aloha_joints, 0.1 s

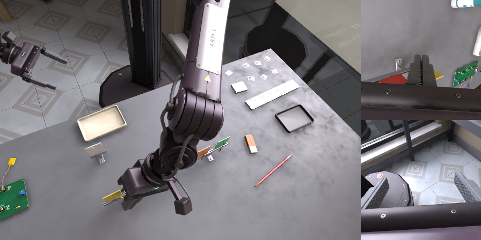R joints 68 34 -123 73 -14 47 -147, 410 -52 807, -30 80 -52, 93 36 1, 110. L joints 61 40 -64 32 -50 10 -58, 698 401 878, 51 -31 -80, 59 -56 59, 1. Torso joints 801. Camera 749 499 1410, -50 -12 -86, -38 92 9
[1.068, 0.694, -1.112, 0.553, -0.864, 0.181, -1.016, 0.01, 1.193, 0.591, -2.146, 1.281, -0.244, 0.823, -2.573, 1.00, 0.801]

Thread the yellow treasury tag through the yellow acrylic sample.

[1.051, 0.723, -1.105, 0.575, -0.856, 0.187, -1.026, 0.00, 1.191, 0.589, -2.146, 1.277, -0.243, 0.825, -2.574, 1.00, 0.802]
